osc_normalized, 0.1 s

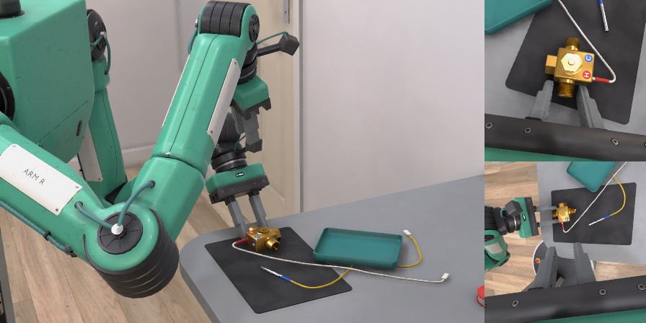R 495 -59 270, 3 38 -92, 64 -72 -27, 22. L 475 74 18, 41 -46 -79, -74 -67 0, 33. Camera 744 -1282 730, -19 90 -38, 98 19 -3

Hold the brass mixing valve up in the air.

[0.000, 0.000, 0.000, 0.000, 0.000, 0.000, 0.59, 0.005, -0.002, 0.001, 0.000, 0.000, 0.000, 1.00]
